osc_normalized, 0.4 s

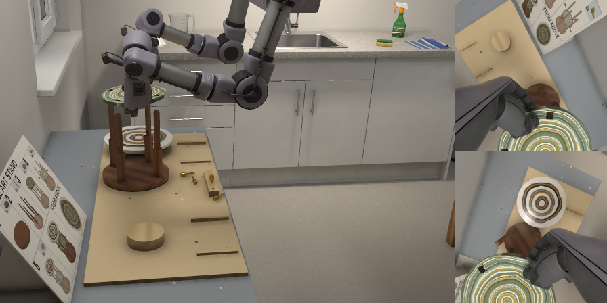R 420 -110 1116, 28 82 -50, -16 -47 -87, 8, tips 15 37 123, 22 60 125, 5 59 125, -12 43 56, -28 40 50. L 462 64 1116, 9 -86 -50, 5 -49 87, 8, tips 15 -36 123, 22 -60 125, 5 -59 125, -12 -42 56, -28 -39 51. Base. Camera 510 1631 1629, -20 -90 -39, -98 21 3

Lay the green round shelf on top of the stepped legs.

[0.000, 0.000, 0.000, 0.000, 0.000, 0.000, 1.00, 0.000, 0.000, 0.000, 0.000, 0.000, 0.000, 0.000, 0.000, 0.000, 0.000, 0.000, 0.000, 0.000, 0.000, 0.000, 0.000, 0.000, 0.000, 0.000, 0.000, 0.000, 1.00, 0.000, 0.000, 0.000, 0.000, 0.006, -0.004, 0.000, 0.000, 0.000, -0.001, -0.008, -0.003, 0.000, 0.000, 0.000, 0.021, -0.231, 0.025]
